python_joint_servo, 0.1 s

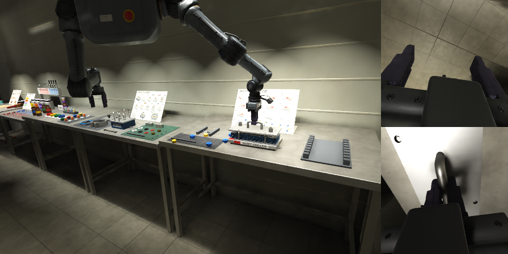R joints -32 39 32 73 -64 -36 -23, 150 -623 134, 0 0 -100, 85 -52 0, 14. L joints -12 2 13 114 19 -104 -48, 341 361 260, 0 0 -100, -29 -96 0, 94. Torso joints 761. Base. Camera -1034 -328 505, 95 6 -30, 4 -100 -8
right.servo_j([-0.567, 0.673, 0.566, 1.282, -1.118, -0.626, -0.398])
right.gripper.move(0.014)
left.servo_j([-0.210, 0.036, 0.222, 1.995, 0.334, -1.811, -0.834])
left.gripper.move(0.094)
torso.move(0.761)
base.move(0.000, 0.000, 0.000)

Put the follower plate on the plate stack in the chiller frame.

right.servo_j([-0.540, 0.678, 0.535, 1.238, -1.093, -0.624, -0.422])
right.gripper.move(0.000)
left.servo_j([-0.209, 0.035, 0.221, 1.994, 0.334, -1.810, -0.833])
